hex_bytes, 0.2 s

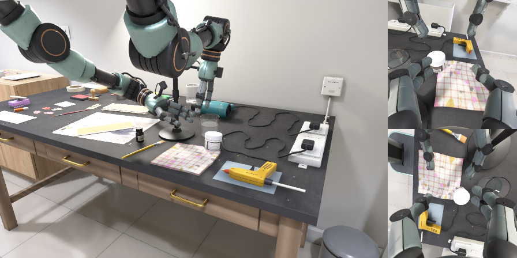R 23 244 834, -17 99 0, 23 4 97, 75, tips 0 -47 146, 12 45 147, -12 45 148. L -36 295 846, 82 36 -43, -43 -9 -90, 76, tips 0 47 146, 12 -46 147, -12 -46 147. Camera 406, 0 36 93, 100 0 0

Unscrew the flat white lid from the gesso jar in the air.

7B18348017DA7B1A6F6028008008008008008008008008007BB81A7427DF80A813591800800800800800800800800800
